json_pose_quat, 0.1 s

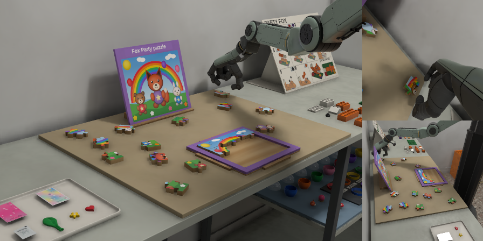R 572 -606 39, -8 -19 -98, 92 -40 0, 30, tips 22 22 130, 22 90 130, 8 52 89, -13 48 80. Base. Camera 302 1242 585, 21 -91 -35, -97 -25 6
{"arm": {"position": [0.572, -0.606, 0.039], "rotation": [0.059, 0.833, 0.543, -0.087], "gripper": 0.030, "thumb": [0.022, 0.022, 0.130], "index": [0.022, 0.090, 0.130], "middle": [0.008, 0.052, 0.089], "ring": [-0.013, 0.048, 0.080]}, "base": [0.000, 0.000, 0.000]}

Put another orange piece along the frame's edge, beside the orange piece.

{"arm": {"position": [0.572, -0.606, 0.038], "middle": [0.008, 0.053, 0.089], "ring": [-0.013, 0.048, 0.079]}}
